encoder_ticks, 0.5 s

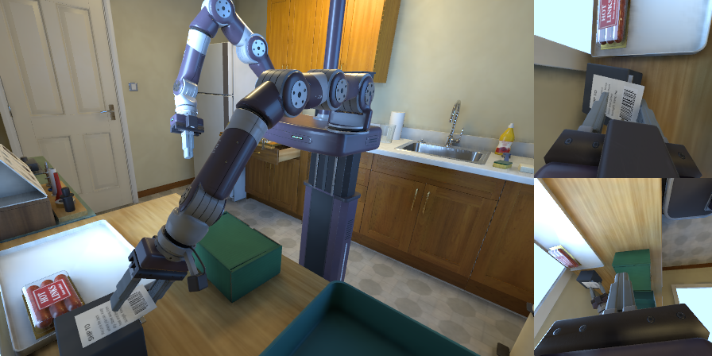R joints 5 35 5 122 -106 -30 12, 445 -117 247, 20 46 -86, -97 -1 -22, 0. L joints 10 87 -7 59 -116 -20 23, 699 236 86, 55 -21 -81, -84 -8 -54, 51. Torso joints 889. Base. Camera 743 672 469, -58 -74 -34, -79 61 4
2110,2442,2099,3431,837,1705,2188,0,2165,3042,1970,2720,733,1825,2304,51,889,0,0,2048

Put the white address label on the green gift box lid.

2110,2447,2097,3426,832,1704,2195,0,2163,3058,1938,2682,612,1800,2436,51,889,0,0,2048
